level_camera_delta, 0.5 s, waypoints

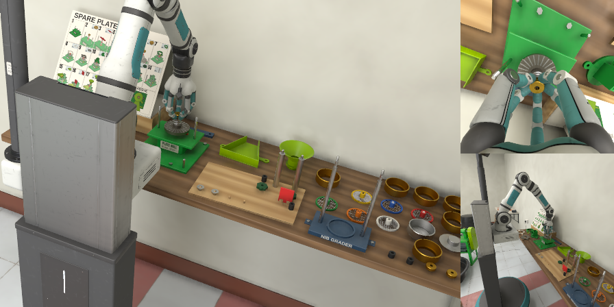R -54 980 1771, 0 100 -1, -59 1 80, 20, tips 0 -18 146, 16 -6 146, 11 14 146, -11 15 146, -18 -5 147. Base. Camera 1119, 7 53 84, 99 -13 0

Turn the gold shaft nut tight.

R500499501500597500485t500519488i473510480m480479481r516478482l530505480 B500500500
